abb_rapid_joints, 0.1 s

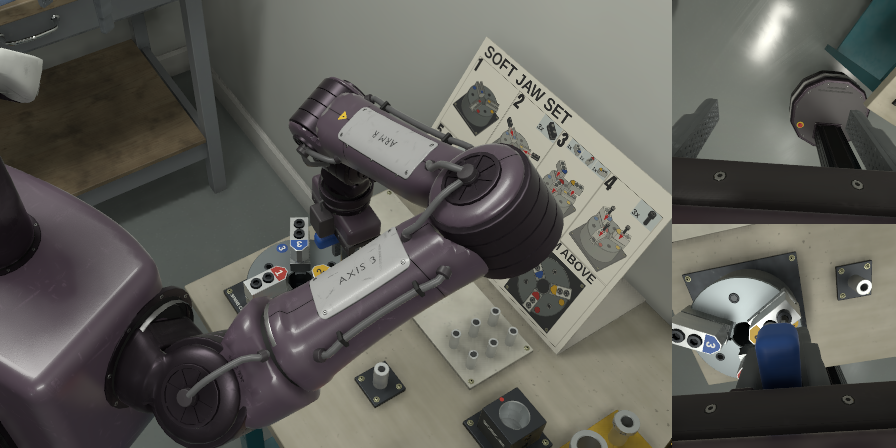R joints 132 37 -129 120 -64 22 -160, 419 -164 1049, 0 0 -100, -54 -84 0, 19. L joints -25 145 26 90 -78 48 121, 495 346 1214, 0 0 -100, 0 -100 0, 110. Torso joints 778. Base. Camera -191 -500 1973, 55 31 -78, 51 -86 1
T_ROB_R: MoveAbsJ [132.2,36.7,-129.4,120.2,-63.7,22.3,-160.0], vmax, fine, tool0;
T_ROB_R: g_MoveTo 19.3;
T_ROB_L: MoveAbsJ [-24.8,145.2,26.4,89.5,-77.7,48.2,120.6], vmax, fine, tool0;
T_ROB_L: g_MoveTo 110.0;
Set_torso [778.3];
Set_base [0.0,0.0,0.0];

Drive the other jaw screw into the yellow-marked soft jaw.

T_ROB_R: MoveAbsJ [131.8,36.6,-129.7,120.1,-63.5,22.0,-160.8], vmax, fine, tool0;
T_ROB_R: g_MoveTo 0.1;
T_ROB_L: MoveAbsJ [-24.9,145.2,26.4,89.5,-77.7,48.2,120.5], vmax, fine, tool0;
